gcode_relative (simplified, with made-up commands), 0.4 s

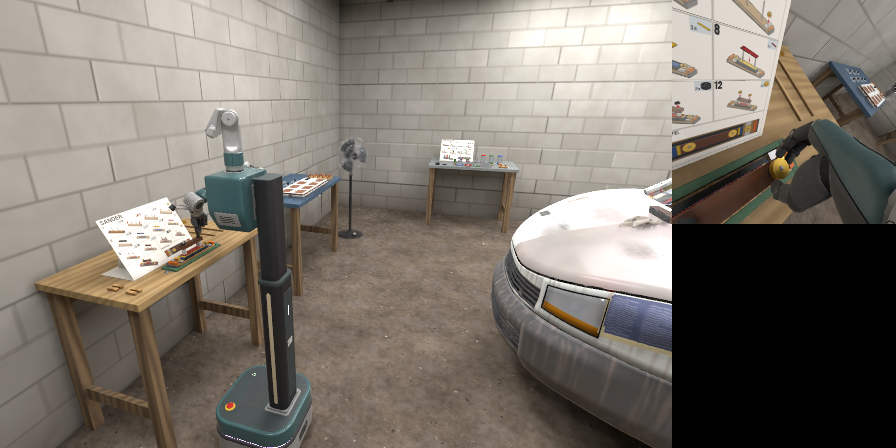R 448 -214 109, -1 0 -100, 55 -84 0, 27, tips 12 26 124, 24 69 125, 6 68 125, -10 42 56, -22 41 51. Base. Camera -759 1225 768, 29 -90 -33, -95 -30 0

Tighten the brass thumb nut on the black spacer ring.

G91 G1 X-0.8 Y-1.4 Z-0.5 A0.4 B0.1 C46.2 S29.1
M100 (thumb) 1.9 -0.3 0.0
M100 (index) 0.1 -0.7 0.0
M100 (ring) 0.1 -0.6 4.1
M100 (little) 0.4 -3.1 3.9
